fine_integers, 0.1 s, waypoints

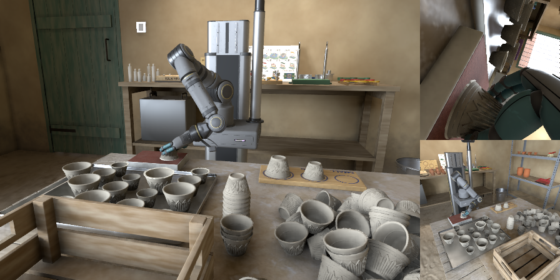R 370 -138 59, -42 -73 -55, 86 -50 2, 48, tips 12 7 105, 17 69 105, 3 66 105. Base. Camera 1384 247 379, -95 -21 -25, -22 98 0
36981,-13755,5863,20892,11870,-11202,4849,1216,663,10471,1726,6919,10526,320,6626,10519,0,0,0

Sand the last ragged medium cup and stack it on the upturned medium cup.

36946,-13777,5551,20940,11929,-11204,3385,1345,2125,10369,1766,5960,10447,366,6110,10435,37,-75,5
